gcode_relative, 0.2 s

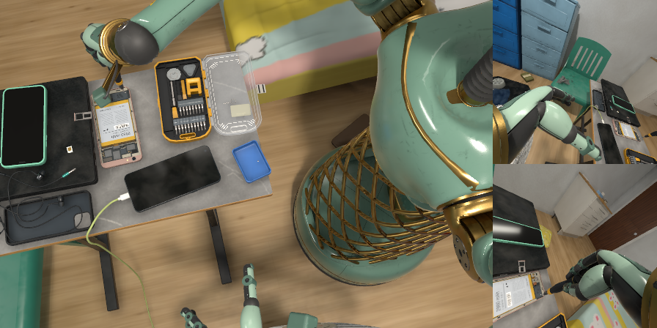R 525 -236 142, 3 -5 -100, 54 -84 6, 5, tips 13 30 104, 20 48 105, 5 49 105. L 425 166 212, 19 -87 -45, -88 -35 32, 81, tips 13 10 103, 18 -89 104, 3 -89 105. Camera 398 200 853, -7 -29 -95, -97 22 0

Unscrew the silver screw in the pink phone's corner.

T1 G91 G1 X-0.4 Y-8.4 Z-4.0 A-0.4 B-1.6 C-4.5 S0.0
